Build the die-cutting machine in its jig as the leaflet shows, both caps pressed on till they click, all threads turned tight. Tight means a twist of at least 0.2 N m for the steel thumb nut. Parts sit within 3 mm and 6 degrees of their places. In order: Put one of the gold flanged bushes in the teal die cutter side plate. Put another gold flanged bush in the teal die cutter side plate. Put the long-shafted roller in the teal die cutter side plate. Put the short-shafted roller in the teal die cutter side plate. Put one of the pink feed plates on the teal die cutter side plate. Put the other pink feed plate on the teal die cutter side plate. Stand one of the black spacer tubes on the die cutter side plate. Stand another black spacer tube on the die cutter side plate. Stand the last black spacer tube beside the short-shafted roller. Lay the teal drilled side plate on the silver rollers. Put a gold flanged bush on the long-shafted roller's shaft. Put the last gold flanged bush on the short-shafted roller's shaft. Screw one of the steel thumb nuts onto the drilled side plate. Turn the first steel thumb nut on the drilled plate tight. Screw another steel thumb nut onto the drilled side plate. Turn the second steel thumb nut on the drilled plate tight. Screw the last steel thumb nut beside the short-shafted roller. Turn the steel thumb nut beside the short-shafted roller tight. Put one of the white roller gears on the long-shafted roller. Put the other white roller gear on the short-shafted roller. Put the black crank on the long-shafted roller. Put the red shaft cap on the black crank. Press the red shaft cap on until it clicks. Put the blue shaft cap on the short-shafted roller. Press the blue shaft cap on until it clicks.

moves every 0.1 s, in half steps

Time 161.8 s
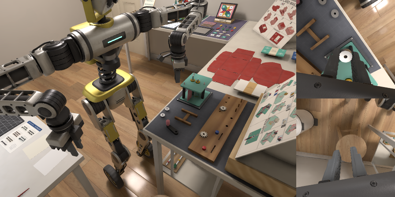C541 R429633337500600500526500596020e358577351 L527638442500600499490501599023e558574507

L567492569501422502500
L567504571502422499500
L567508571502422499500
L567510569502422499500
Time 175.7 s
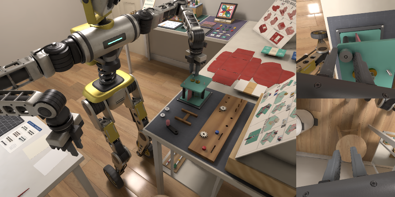C541 R429633337500600500526500596020e358578351 L553650469500600500563500422032e540578537

L500500500500388500500
Re500498500 L500500500500390500500e499506502
L500500500500390500500
L502500499498388501500
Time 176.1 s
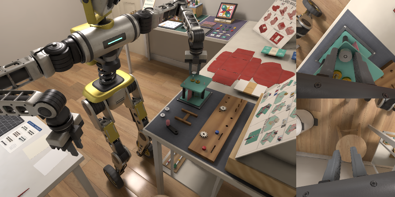C541 R429633337500600500526500596020e358578351 L553650468500600500600500493032e540578537

L500502500500388500500
L500500500500388500500
L500500500500390500500
L500500500500390500500
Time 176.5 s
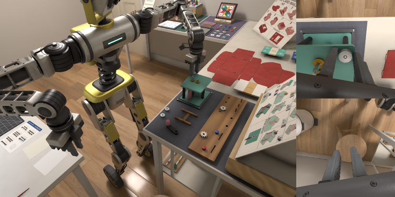C541 R429633337500600500526500596020e358578351 L553650469500600500573500569032e539578538

L500500500500388500500
L500500500500388500500
L500500500500388500500
L500500500498388501500
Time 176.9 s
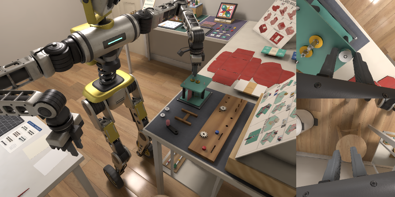C541 R429633337500600500526500596020e358578351 L553650469500600500498500600032e540578537

L500500500498390501500
L500500500501390502500
L500500500501388502500
L500500500500388500500
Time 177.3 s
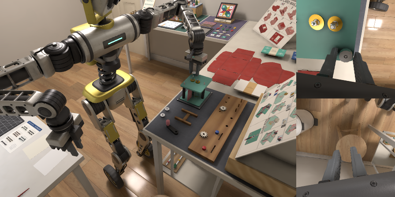C541 R429633337500600500526500596020e358578351 L553650469500600500432500573032e540578537

Re500498500 L500500500500388500500e499506502
L500500500500396500500
L500498500500436500500
L498500501501476502500
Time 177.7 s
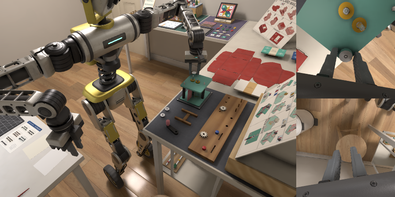C541 R429633337500600500526500596020e358577351 L553650469500600500401500514032e539578538

L500500500500496500500
hold
hold
L500500500500546500469
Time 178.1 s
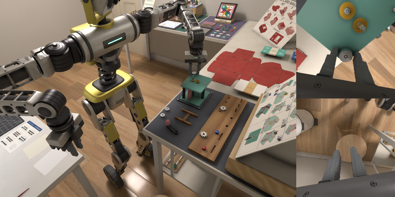C541 R429633337500600500526500596020e358577351 L553650469500600500401500515027e539578538

L500500500500592500500
L500500500500610500500
L500500500500612500500
L500500500500612500500
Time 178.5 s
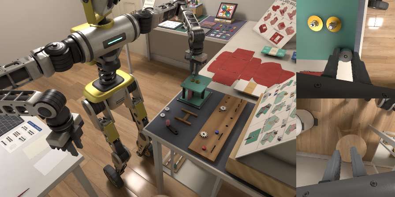C541 R429633337500600500526500596020e358577351 L553650469500600499443500582024e539578538

L500500500500612500500
L500500500499610498500
L500500500499610498500
L500500500500612500500
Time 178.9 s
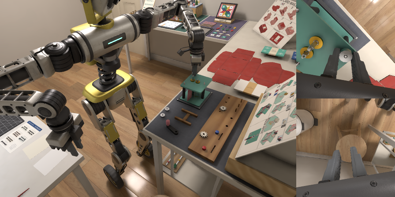C541 R429633337500600500526500596020e358577351 L553650468500600499522501598024e540578537

L498500501500612500500
L498500501499612498500
L500500500499612498500
L500500500502612499500
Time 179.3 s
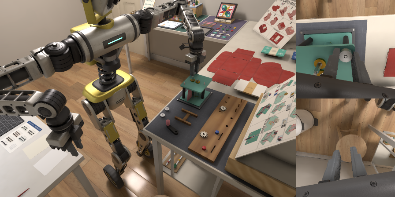C541 R429633337500600500526500596020e358577351 L553650468500600499587500549024e539578538

L500500500502610499500
L500500500500610500500
L501500502500612500500e498504501
L501500502500612500500
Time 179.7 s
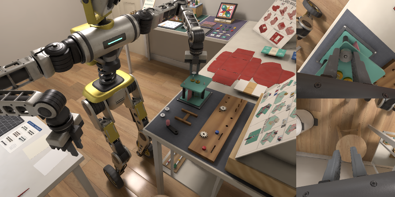C541 R429633337500600500526500596020e358578351 L553650468500600500595500469024e540578537

L501500502500612500500
L500500500499612498500
L500500500499610498500
L500500500500610500500
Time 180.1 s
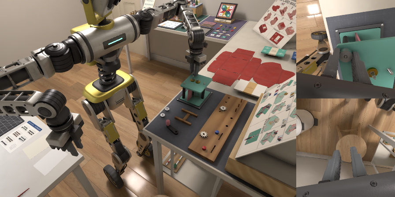C541 R429633337500600500526500596020e358578351 L553650468500600499542499409024e540578537

L500500500500612500500
L500500500499612498500
L500500500499612498500
L500500500500612500500
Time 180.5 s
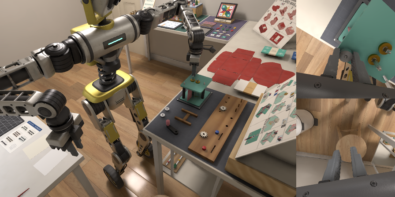C541 R429633337500600500526500596020e358578351 L553650468500600499461499408024e540577537

L500500500500610500500
L500500500500610500500
Re500498500 L500500500499604498500e498506501
L500500500499566498500
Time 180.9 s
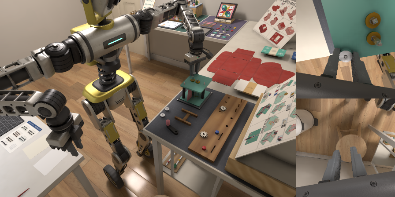C541 R429633337500600500526500596020e358578351 L553650469500600499411500454024e539578538

L500500500500524500500
hold
hold
L500500500500498500510
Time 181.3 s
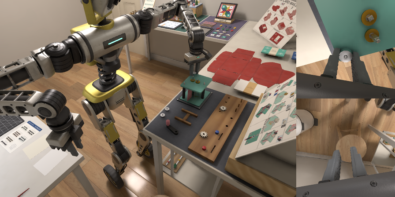C541 R429633337500600500526500596020e358578351 L553650469500600499407500464024e539578538

L500500500500490500508
L500500500500454500500
L500500500500414500500
L500500500500394500500
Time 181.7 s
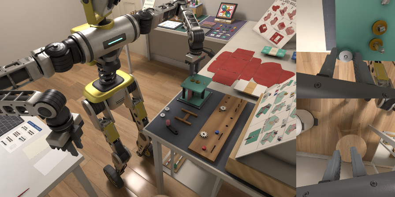C541 R429633337500600500526500596020e358578351 L553651469500600499431500428032e539578538

L500500500500390500500
L500500500500390500500
L500500500501390502500
L500500500499388502500
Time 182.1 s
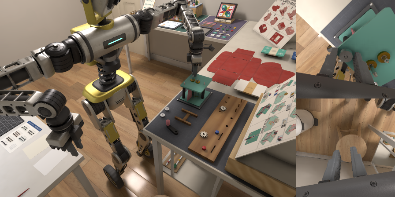C541 R429633337500600500526500596020e358578351 L553650469500600500505500400032e540578537

L500500500500388500500
L500500500500388500500
L500500500500390500500
L500500500500390500500
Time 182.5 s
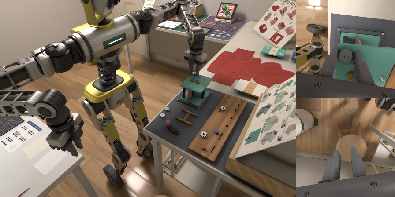C541 R429633337500600500526500596020e358578351 L553650469500600500577500437032e540578537

L500500500500388500500
L500500500500388500500
L500500500500390500500
Re500498500 L500500500500390500500e499506502
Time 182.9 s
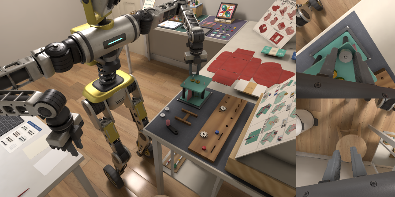C541 R429633337500600500526500596020e358578351 L553651469500600500599500514032e540577537

L500500500500388500500
L501498498500388500500
L500500500500388500500
L500500500500390500500
